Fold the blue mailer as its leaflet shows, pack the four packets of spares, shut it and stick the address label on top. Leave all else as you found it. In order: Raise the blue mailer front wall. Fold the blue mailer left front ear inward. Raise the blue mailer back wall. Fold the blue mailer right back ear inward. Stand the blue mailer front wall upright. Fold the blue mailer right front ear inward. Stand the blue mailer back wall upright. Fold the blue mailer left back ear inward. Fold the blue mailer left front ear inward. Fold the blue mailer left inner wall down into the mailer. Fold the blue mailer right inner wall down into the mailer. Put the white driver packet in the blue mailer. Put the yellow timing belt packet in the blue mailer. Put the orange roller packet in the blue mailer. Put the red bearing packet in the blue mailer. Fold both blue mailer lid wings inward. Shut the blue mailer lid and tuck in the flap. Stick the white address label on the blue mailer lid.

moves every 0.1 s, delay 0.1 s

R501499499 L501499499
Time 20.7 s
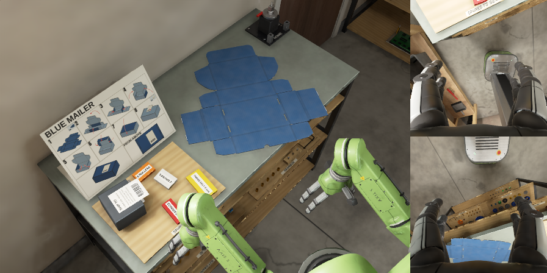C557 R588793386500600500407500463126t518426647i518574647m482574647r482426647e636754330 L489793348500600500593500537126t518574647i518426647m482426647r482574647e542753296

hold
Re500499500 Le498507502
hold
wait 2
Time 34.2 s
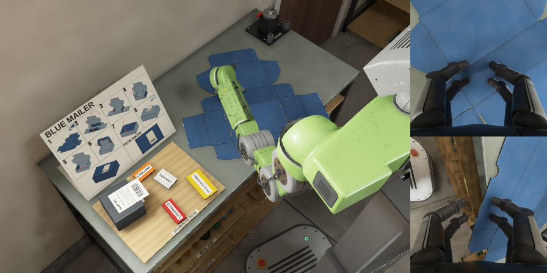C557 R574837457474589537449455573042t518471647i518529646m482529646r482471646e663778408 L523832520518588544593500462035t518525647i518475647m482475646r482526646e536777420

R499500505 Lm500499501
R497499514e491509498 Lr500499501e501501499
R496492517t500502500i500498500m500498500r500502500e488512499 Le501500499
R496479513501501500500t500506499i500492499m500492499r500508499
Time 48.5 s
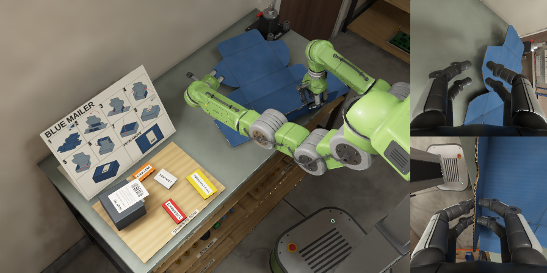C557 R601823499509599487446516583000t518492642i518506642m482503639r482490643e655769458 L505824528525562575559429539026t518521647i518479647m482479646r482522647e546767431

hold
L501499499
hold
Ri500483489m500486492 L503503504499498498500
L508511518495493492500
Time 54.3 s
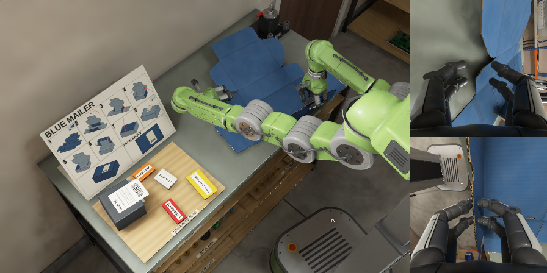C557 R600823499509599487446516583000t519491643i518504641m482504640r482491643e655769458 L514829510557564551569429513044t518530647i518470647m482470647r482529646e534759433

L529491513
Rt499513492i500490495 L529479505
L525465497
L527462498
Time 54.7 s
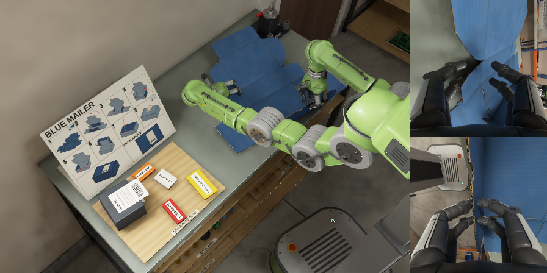C557 R601823499509599487446516582000t518491642i518504641m482504640r482491643e655768458 L524823513556565551569429514044t518530647i518470647m482469647r482529646e544765432

L533469505
L535482514m500503500
L533494519
L527505520500501499500m500504500
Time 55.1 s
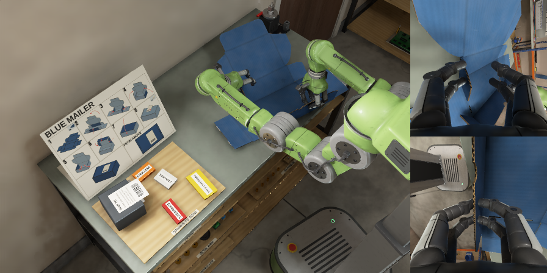C557 R601823499508599487446516583000t518492642i518506641m482504639r482491643e655768458 L536813516556565551569429513044t518530647i518470647m482468647r482529646e554767428

Rt500512494i500488495r500521488 L520508518
L512506510m500504499
L503501501
L488495488
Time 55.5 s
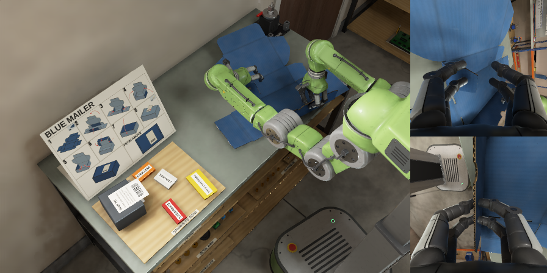C557 R601823499509599487446516583000t518492642i518506641m482504639r482491643e655768458 L543815523557565551569429513044t518530647i518470647m482471647r482529646e557768431

L475490476m500501500
L463491469
L459495468501501500500t500502500i500498500m500496500r500503500
L466501472505506503500
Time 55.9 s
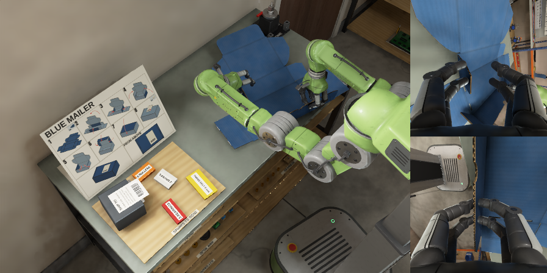C557 R601823499508599487446516583000t518492642i518506641m482504640r482491643e655768458 L532812513557564551569429513044t518530647i518470647m482472646r482529646e553766428

L479508478509511507500t500502500i500498500m500496500
L492513483514515511500t500504500i500495500m500494500r500505500
L500515486517518513500t500503500i500497500m500497500r500503500
L504516488518520513500t500507500i500493500m500493500r500507500
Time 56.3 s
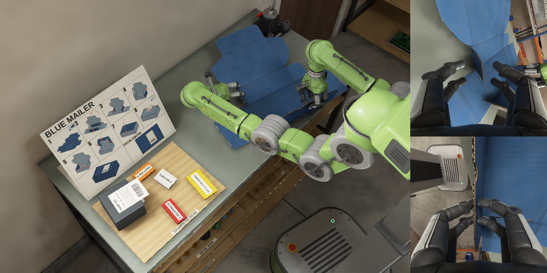C557 R600823499509599487446516583000t518492642i518506641m482504640r482491643e655768458 L523816505559563551577436490051t518534647i518467647m482467646r482534646e547766425

L505517489518521513500t500502500i500498500m500498500r500502500
L504517489518520513500t500507500i500493500m500493500r500507500
L503516489517519512500t500506500i500494500m500494500r500506500
L502509493511512508500t500505500
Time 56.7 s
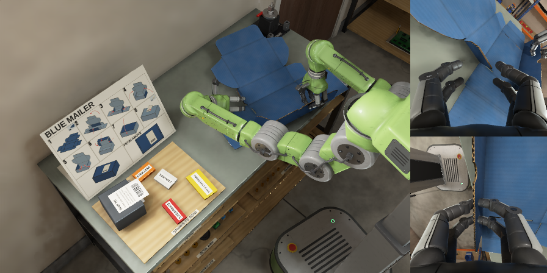C557 R601823499509599487446516583000t518492642i518506641m482504640r482491643e655768458 L525824500562560550578459453062t518539647i518461647m482461646r482539646e547771423

L502503497504505504500
hold
hold
L499497505498494492500t500503500i500497500m500497500r500503500
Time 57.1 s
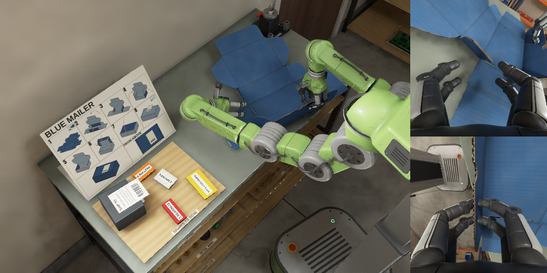C557 R601823499508599487446516583000t518492642i518506641m482504640r482491643e655768458 L525825499563560549576466445069t518543647i518458647m482458646r482543646e547773422

L496496511497488485500
L495496513496485481500t500505500i500495500m500494500r500505500
L495496513496485481500t500502500i500498500m500497500r500502500
L495495513497485481500t500505500i500494500m500494500r500506500
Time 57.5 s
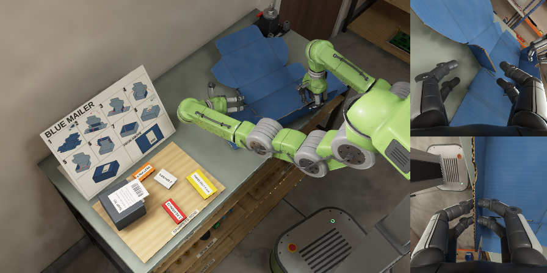C557 R601823499509599487446516583000t518492642i518506641m482504640r482491643e655768458 L523824503566549557574448459077t518546647i518454647m482454646r482546646e543770424

L495495513497485481500t500502500i500497500m500498500r500502500
L496496512496485481500t500506500i500493500m500494500r500506500e493499503
L496496512496485482500t500502500i500498500m500498500r500502500e498506501
Re498500502 L497496513496485482500t500506500i500494500m500494500r500507500e500508500
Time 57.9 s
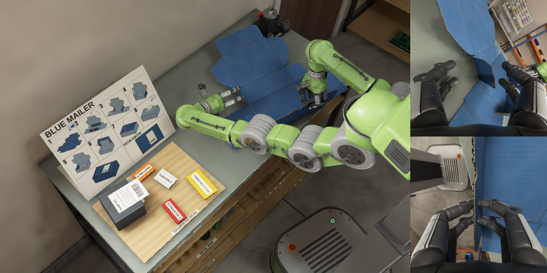C557 R601823499508599487446516583000t518492642i518506641m482504640r482491643e655769458 L521822509564535568564426477086t518551647i518449647m482449646r482550647e538768426

L498495513497486482500t500501500i500499500m500499500r500501500
L503495515498488484500t500506500i500494500m500494500r500506500
L511496516498490487500t500501500i500499500m500499500r500501500
L522497518498493493500t500506500i500494500m500494500r500506500
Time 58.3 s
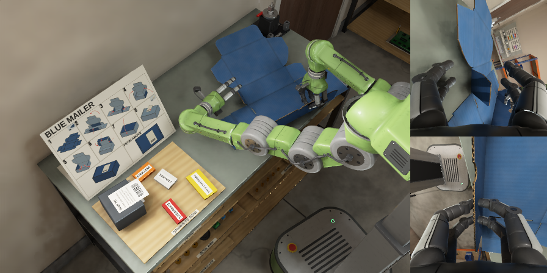C557 R601823499509599487446516583000t518492642i518506641m482504640r482491643e655769458 L520821516558523578547412491095t519555647i518445647m482445646r482555647e539770426

L531497518t500501500i500499500m500499500r500501500e528517499
L535497519t500505500i500495500m500495500r500505500e526515500
L534497516502501500500t500501500i500499500m500498500r500502500e522511501
L527496506506504502500t500506500i500494500m500494500r500506500
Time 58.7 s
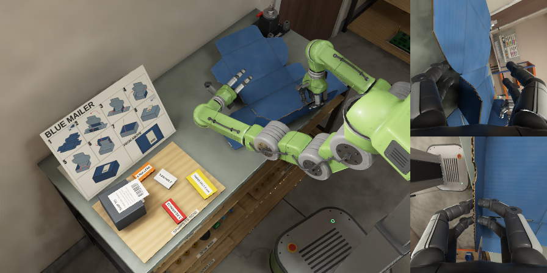C557 R601823499509599487446516583000t518492642i518506641m482504640r482491643e655768458 L532820524556522580544410495102t519559647i518441647m482441647r482559647e549776426

L520495495510507505500t500501500i500498500m500498500r500502500
Ri500489496r500522487 L516494487512509507500t500506500i500493500m500494500r500506500
L514494484513510507500t500501500i500498500m500498500r500502500
L514496483513511508500t500507500i500493499m500493500r500507500
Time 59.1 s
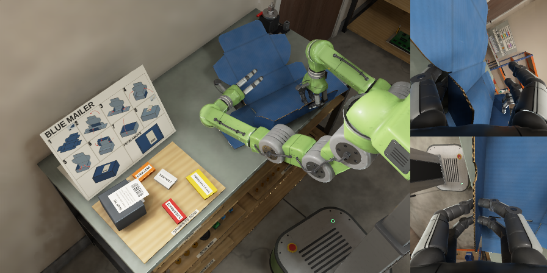C557 R601823499509599487446516583000t518492642i518506641m482504640r482491643e655768458 L540818522562516577549415478114t519564647i518434647m482436647r482564647e554779424

L514497484513513510500t500501500i500498500m500498500r500502500
L515498484513514512500t500506500i500493500m500494500r500506500
L516500483513515513500t500501500i500498500m500499500r500501500
L517502482514516515500t500506500i500495500m500494500r500506500
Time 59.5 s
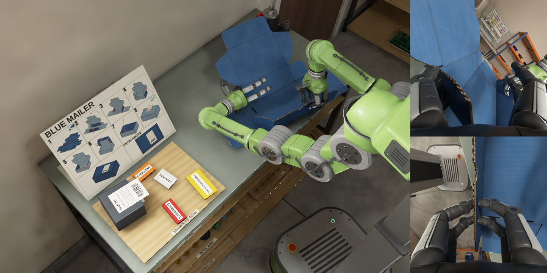C557 R601823499508599487446516583000t518492642i518506641m482504640r482491643e655768458 L546817515573512568554430454126t519569647i518426646m482429646r482569647e553780424

L516503484513516515500m500496501
Rt501512493i499488495 L512504489508511510500m500496501
Li500504503m500500501
Li500506504m500503502
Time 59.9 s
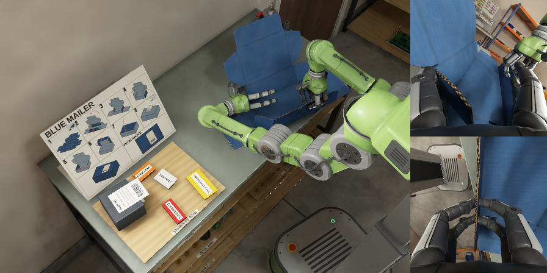C557 R601823499509599487446516583000t519493642i518506642m482503639r482490643e655768458 L551819509581516556556448435126t519574647i518419644m482420645r482574647e553779425

Rt500511493 Li500508504m500505502
Li500509504m500506502
Li500510504m500507502
Li500509503
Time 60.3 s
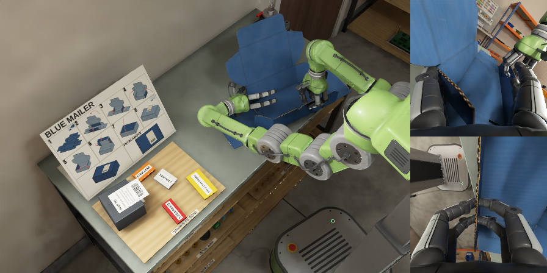C557 R601823499509599486446516583000t519493642i518506642m482503640r482490643e655768458 L550819509581516556556448435126t519574647i518423646m482424646r482574647e552779425

Rt500511494 Lm500505501
Rr500523486 Li500507502
hold
L504499500i500505501m500502501
Ri500487494 L506498501i500504501m500501501
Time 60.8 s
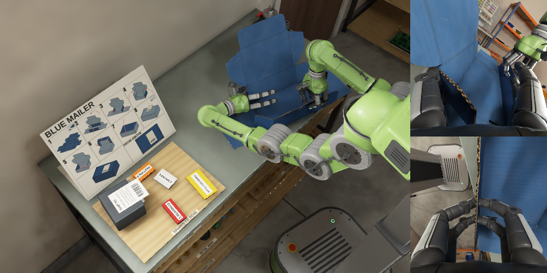C557 R601823499509599487446516583000t519493642i518506642m482503640r482490643e655768458 L551819509581516556555448435126t519574647i518427647m482428647r482574647e552779425

L508498503
L510497504i500503501
Rm500486492 L510498503
Li500502501
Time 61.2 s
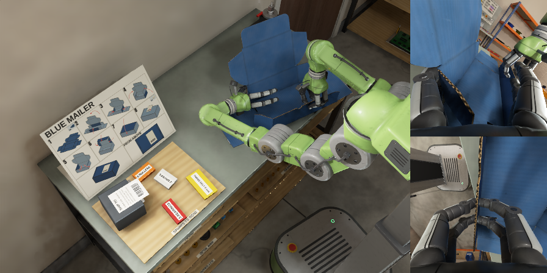C557 R601823499509599486446516583000t519493642i518506641m482502639r482489643e655768458 L552818510581517556556448435126t519574647i518428647m482424646r482574647e554780425

Rr500525485 Lm500507503
Li500501501
Lm500508504
Lt500501499i500498499m500503501
Lt500507497i500493497m500498499r500506497
Lt500516490i500483491m500488493r500516491
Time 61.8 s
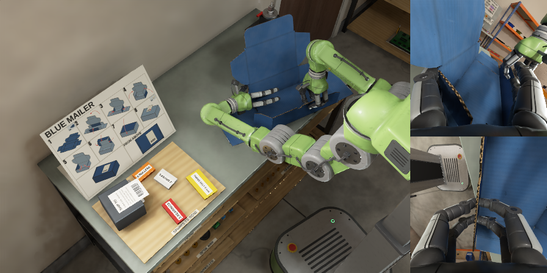C557 R601823499509599486447516583000t519493642i518506641m482502639r482489644e655768458 L553818511581517556556448435126t519574647i518426647m482422645r482574647e554780425

Lt500523484i500477486m500481488r500524485
Lt500522483i500480485m500481486r500523484
Lt500513489i500488491m500487490
Lt500505495i500495496
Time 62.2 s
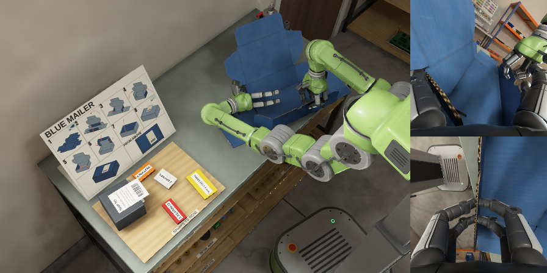C557 R601823499508599487446516583000t519493642i518506641m482503640r482490643e655768458 L554818511581516556555448435126t519596632i518402632m482404634r482595635e555780425

Rr500523486 Li500497498
hold
Li500501501
L502499497501501502500
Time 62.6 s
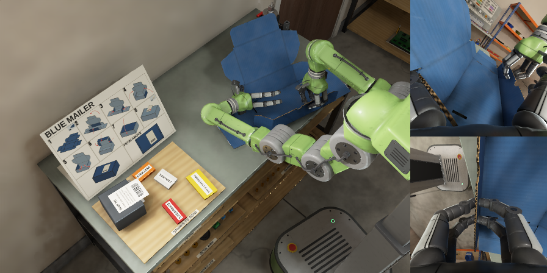C557 R601823499508599487446516583000t519493642i518506641m482503640r482490643e655768458 L554818511581516556555447435126t519601627i518395627m482398629r482602629e555780425

L504499488503505506500i500503502
L506500479504508509500
L508500475504510511500i500503502
L508499476505510511500
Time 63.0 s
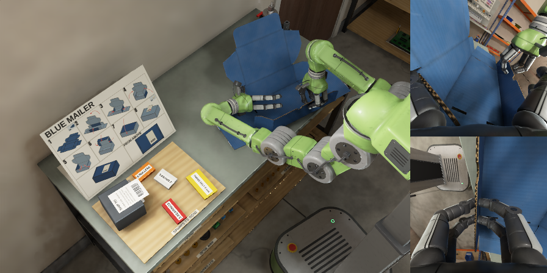C557 R601823499509599487446516583000t519492642i518506641m482503640r482490643e655768458 L555818506583520552555453431126t519601627i518398629m482398629r482602629e556781423

L507500480508510510500
L506503485511508507500
L505507490513505505500
L504511493515503504500i500499500
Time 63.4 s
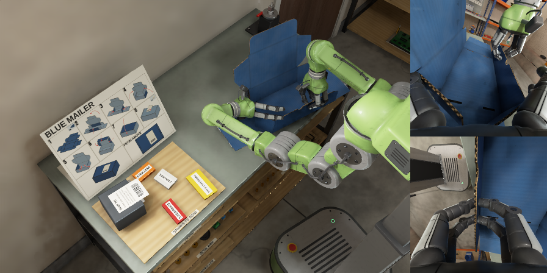C557 R601823499509599487446516582000t519492642i518506641m482503640r482490643e655768458 L556819498585527545552469420126t519601627i518399629m482398629r482602629e558782420

L504514495516503503500i500499499
L504517497517503503500
L503521500518502504500
L502521501516502505500t500496503m500505503r500495503
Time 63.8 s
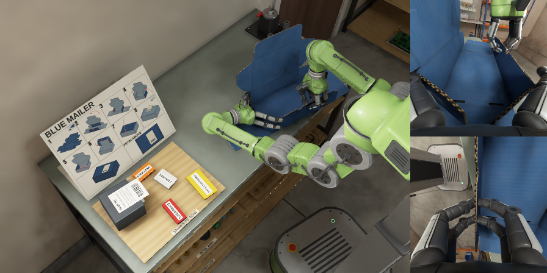C557 R601823499509599487446516582000t519492642i518505641m482503640r482490643e655768458 L557824496586521547550490414126t519601627i518397628m482398629r482602629e558785419

L501514499509502503500t500499501m500506504r500494504
L498505498m500509505r500501500
L494500495t500502499m500512508r500502499
L492498494t500501499m500512508
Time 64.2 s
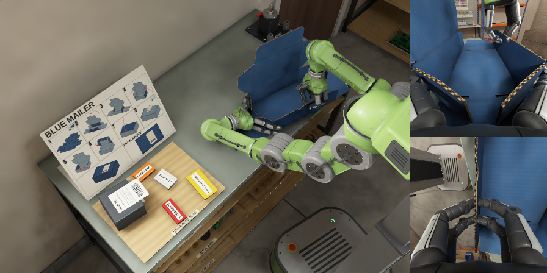C557 R601823499509599487446516583000t519492642i518506641m482503640r482490643e655768458 L556829496586517548548505412126t519600628i518398629m482404632r482600630e555785421

L493498494m500511507r500499500
Ri500489495m500484491r500521488 L495498496m500511507r500499500
Lm500513507
Lt500499501i500502502m500501501r500499502
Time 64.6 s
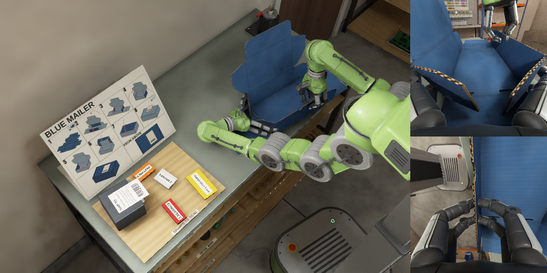C557 R601823499509599487445516582000t519491642i518505641m482504640r482492642e655768458 L553829494586517548548505412126t519601627i518399629m482417641r482601629e553784420

Lt500495504i500507506m500505502r500493505
Lm500503501r500492506
Lm500504501
Lm500504501
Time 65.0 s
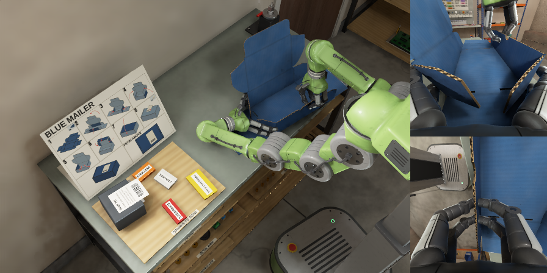C557 R601823499509599487445516582000t519491642i518505641m482504640r482492643e655768458 L553829494586517548548505412126t519600628i518401631m482419643r482600631e552784421

Li500504503
Li500503502
Lt500498501i500502501m500501501r500497502
Lt500499500i500501500m500500501r500499500
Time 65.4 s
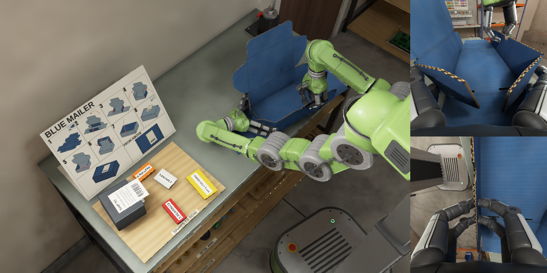C557 R601823499509599487445516582000t519491642i518505641m482504640r482491643e655768458 L553829494586517547547505412126t519599629i518402632m482421643r482599631e552784421

L502500499501498501500t500501500i500499500m500499500r500501500
L504500495501496501500t500501500r500501500
L507499492500494500500i500501501m500501500
L509499490500494500500
